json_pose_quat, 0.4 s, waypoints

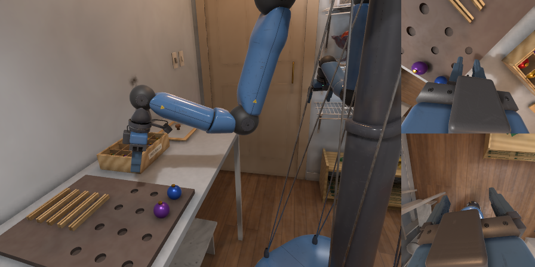R 412 -432 81, 29 -19 -94, -54 -84 0, 94. L 231 651 111, 7 27 -96, 97 -26 0, 26. Base. Camera -489 751 477, 84 -40 -37, -46 -88 -9
{"right": {"position": [0.412, -0.432, 0.081], "rotation": [0.049, 0.945, -0.278, 0.167], "gripper": 0.094}, "left": {"position": [0.231, 0.651, 0.111], "rotation": [0.084, -0.785, -0.604, -0.111], "gripper": 0.026}, "base": [0.000, 0.000, 0.000]}

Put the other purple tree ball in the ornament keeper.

{"left": {"position": [0.073, 0.625, 0.100], "rotation": [0.101, -0.694, -0.706, -0.096]}}
